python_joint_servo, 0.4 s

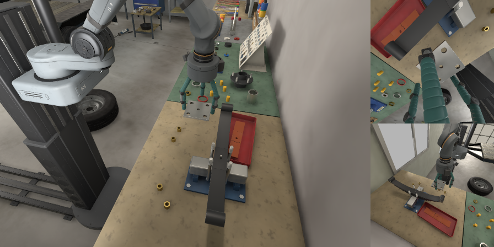R joints -10 7 31 109 -4 47 -16, 565 75 204, -1 10 -100, 0 -100 -10, 110. Torso joints 888. Base. Camera 633 -539 669, -14 72 -68, 98 21 2
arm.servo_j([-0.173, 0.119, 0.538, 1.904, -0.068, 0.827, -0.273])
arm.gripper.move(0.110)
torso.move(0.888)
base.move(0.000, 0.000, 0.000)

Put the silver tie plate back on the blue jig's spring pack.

arm.servo_j([-0.034, 0.112, 0.625, 1.604, -0.179, 1.088, -0.439])
arm.gripper.move(0.096)
